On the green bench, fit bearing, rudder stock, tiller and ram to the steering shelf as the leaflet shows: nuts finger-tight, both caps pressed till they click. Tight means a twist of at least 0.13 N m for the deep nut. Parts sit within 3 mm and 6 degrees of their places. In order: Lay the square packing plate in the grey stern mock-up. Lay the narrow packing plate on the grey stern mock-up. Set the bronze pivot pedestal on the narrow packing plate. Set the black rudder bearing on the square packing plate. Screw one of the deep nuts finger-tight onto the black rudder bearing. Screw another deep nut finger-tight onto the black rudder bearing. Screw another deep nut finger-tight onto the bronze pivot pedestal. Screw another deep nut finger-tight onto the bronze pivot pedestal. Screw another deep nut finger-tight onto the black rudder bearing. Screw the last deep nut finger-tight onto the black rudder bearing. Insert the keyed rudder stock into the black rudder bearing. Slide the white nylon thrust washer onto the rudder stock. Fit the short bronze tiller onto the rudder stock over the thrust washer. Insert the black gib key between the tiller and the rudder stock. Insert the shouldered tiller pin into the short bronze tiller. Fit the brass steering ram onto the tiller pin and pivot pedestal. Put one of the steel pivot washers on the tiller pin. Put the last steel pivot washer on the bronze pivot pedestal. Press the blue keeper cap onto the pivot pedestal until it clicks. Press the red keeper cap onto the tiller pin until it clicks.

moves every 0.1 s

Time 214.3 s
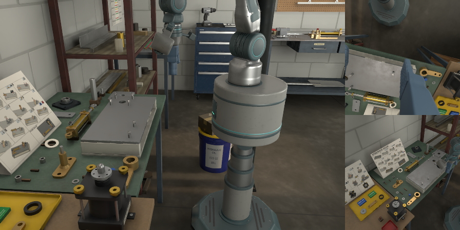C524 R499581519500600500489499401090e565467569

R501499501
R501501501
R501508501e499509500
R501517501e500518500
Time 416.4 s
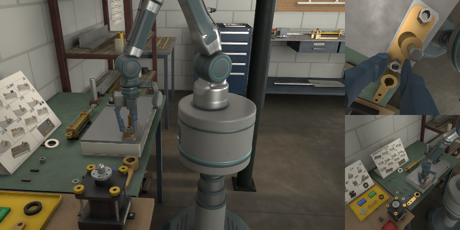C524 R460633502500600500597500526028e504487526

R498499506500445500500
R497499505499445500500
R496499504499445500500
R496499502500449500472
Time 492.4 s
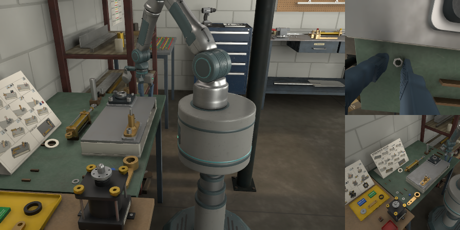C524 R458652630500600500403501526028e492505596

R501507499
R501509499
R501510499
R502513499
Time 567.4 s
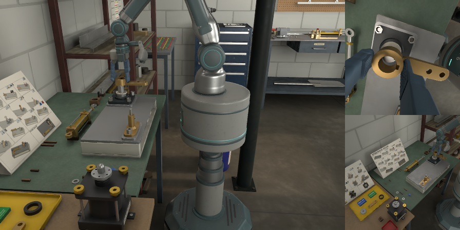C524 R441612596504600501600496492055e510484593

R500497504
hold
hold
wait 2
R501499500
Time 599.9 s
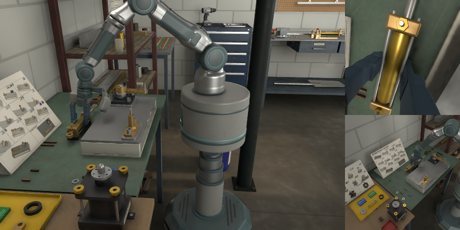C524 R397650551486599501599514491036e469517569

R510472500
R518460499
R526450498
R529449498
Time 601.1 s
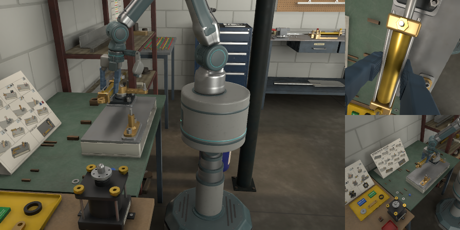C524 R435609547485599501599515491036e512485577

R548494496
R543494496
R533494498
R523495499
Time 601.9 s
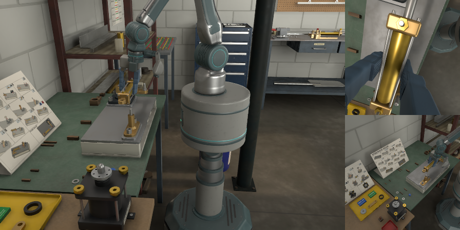C524 R456609545486599501599514491036e525480580

R503494501
R510497499500499502500
R518500497499499502500
R520502497498499501500
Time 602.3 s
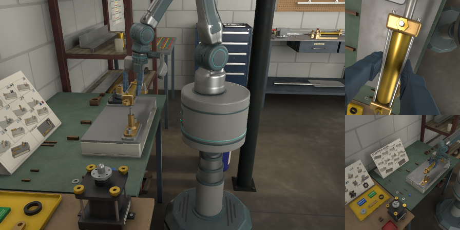C524 R461611544485599500599515492036e527480581

R517501498
R509499499499500501500
R504496500
hold
hold
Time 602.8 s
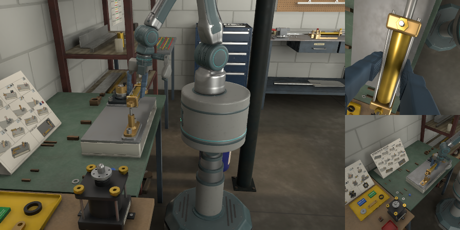C524 R464612543485599498599515492036e528480581

hold
R501496501
R501498501
R501499501
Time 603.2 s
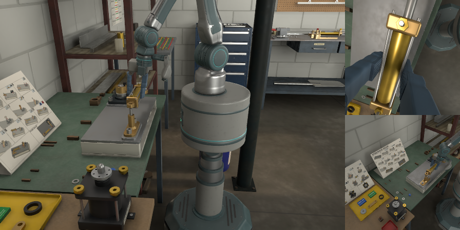C524 R464613543485599498599514492036e528480581

R500498501
R501497501
R501497501
R501498501
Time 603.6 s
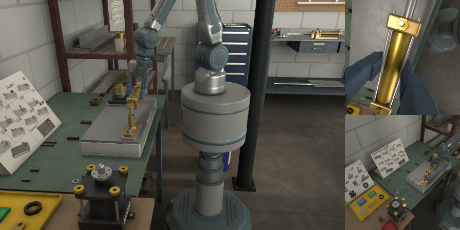C524 R464615543485599498599515492036e526480580

R501498501
R502498502501500500500
R502497501
R501498501
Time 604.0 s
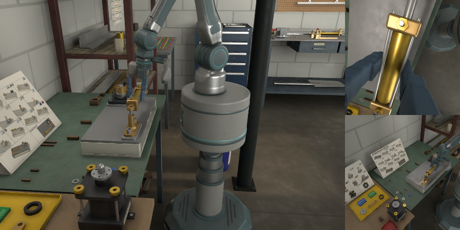C524 R464616544486599499599514492036e525480579

R501499501
R501500501
R501499501
R501499501501500501500
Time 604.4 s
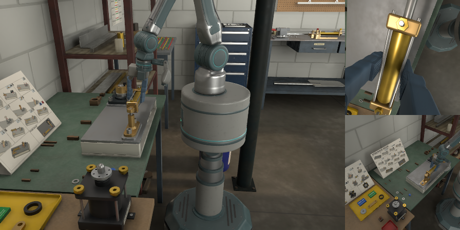C524 R464619544486599499599514492036e523481578

R502499501
R501499501
R501499501
R501499501
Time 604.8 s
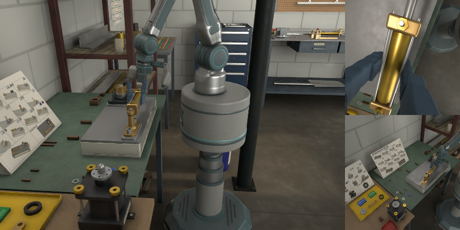C524 R464620544486599500599514492036e522482576

R501500501
R501500501501500501500
R501500500
hold
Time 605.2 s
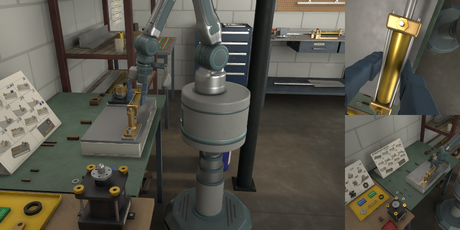C524 R464621544485599500599515492036e521482576

hold
R501502501500500500520
R501499501
hold
R501498502
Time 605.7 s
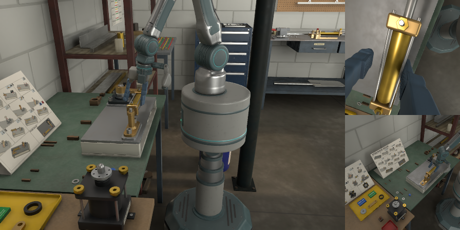C524 R464622544485599500599515492056e521482576

hold
hold
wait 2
R503489501
R505480501
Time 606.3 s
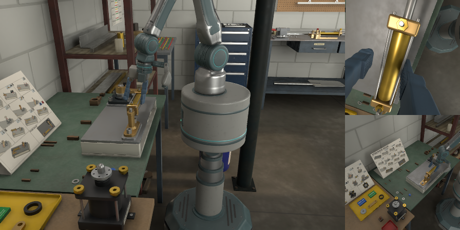C524 R464619544485599501599515492056e522481577

R506473501500500501500
R505472498
R495476485500500499500
R482482472500500498534
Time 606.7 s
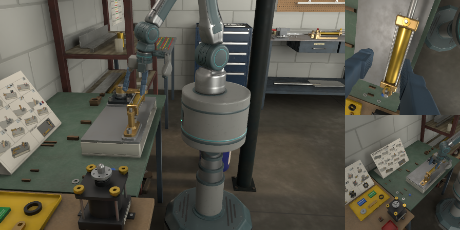C524 R463608539485599500599515492056e529479581

R475485465
R475486464500500498500
R481488471
R487491480500500499500
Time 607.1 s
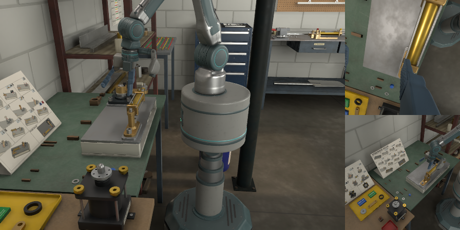C524 R453603525488599501599512492090e521482573

R494495491
hold
hold
R501498501
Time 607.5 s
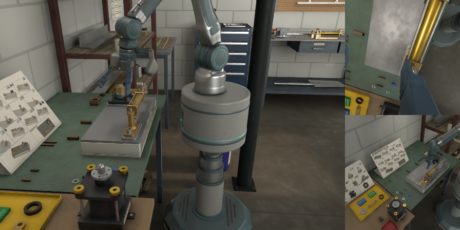C524 R452603524488599501599512492090e520483572

B500501500
B500509500
B500524501
B500539502
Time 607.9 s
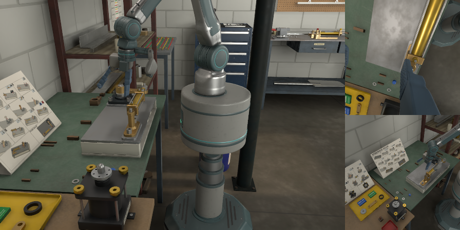C524 R451602518488599500599512492090e519483567

B500549502
B500552502
B500547501
B500536501
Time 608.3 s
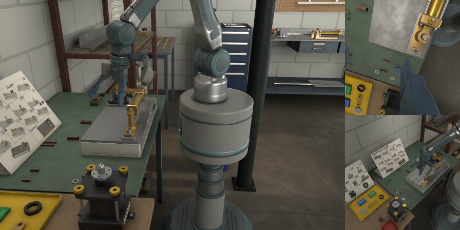C524 R449603495488599501599512493090e517483546

B500521501
hold
hold
hold
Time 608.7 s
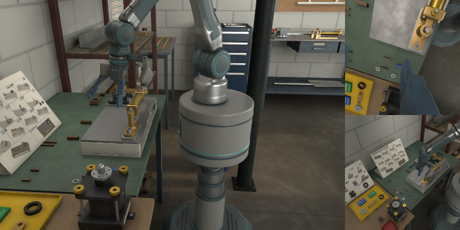C524 R449602493488599501599512493090e517483541

hold
hold
hold
hold
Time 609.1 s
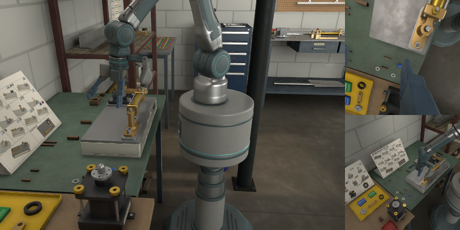C524 R449602492488599501599512493090e517483541

R493499491
R484500479500500499500
R475504468500501498500
R470508462499501498500
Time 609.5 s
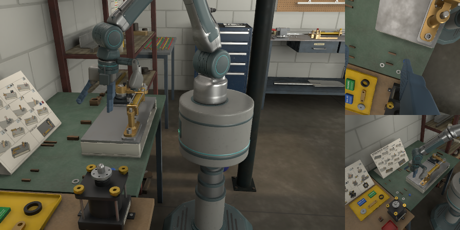C524 R440604481490600501599510492090e510487534

R471518462
R474528466499500499500
R479537471499500499500
R482543475
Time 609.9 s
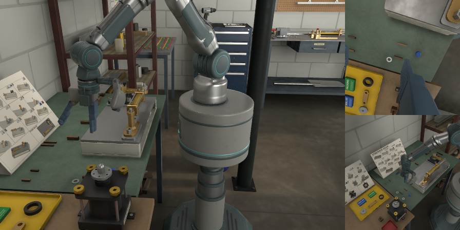C524 R429618467493600501599507492090e495499520

R485547478499500500500
R486548480
R486547480499500500500
R487545481
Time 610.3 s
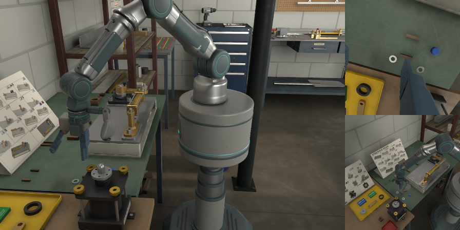C524 R423636459494600501599506491090e484515509

R490536485499500500500
R493525490
R497512495
hold
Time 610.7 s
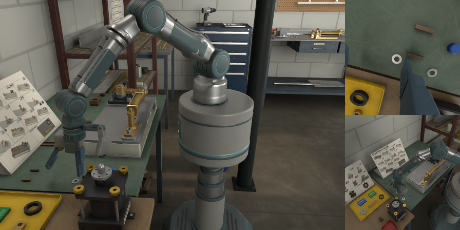C524 R420649453495600501600505491090e479525504

hold
hold
R501504500
R502510500500501500500
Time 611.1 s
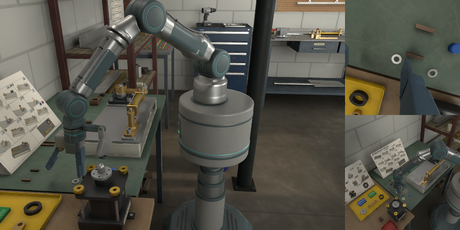C524 R420650453495600500599505491090e479526503

R502513499
R502512500500501500500
R502509500
R502506501
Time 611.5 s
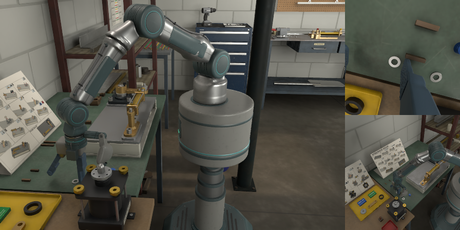C524 R420655453495600501599505490090e477529502

R501505501
R501504501
hold
hold
R496500501
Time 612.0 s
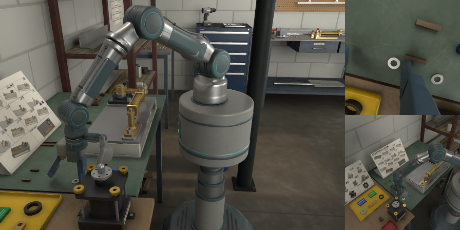C524 R420657453495600501599505490090e477530501

R491500502
R484499503
R479499504500501500500
R477499503499503500500
